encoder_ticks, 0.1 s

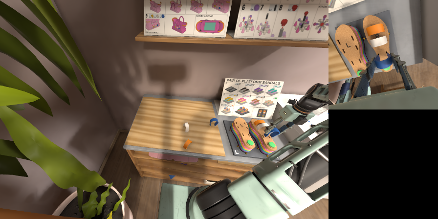R joints 60 51 23 69 -19 64 -37, 445 -458 150, 0 1 -100, -1 -100 -1, 53. Torso joints 376. Base. Camera 0 144 714, 69 8 -72, 12 -99 0
2735,2626,2304,2831,1834,2778,1628,53,376,0,0,2048

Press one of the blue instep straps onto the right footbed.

2735,2626,2304,2832,1834,2777,1629,44,376,0,0,2048
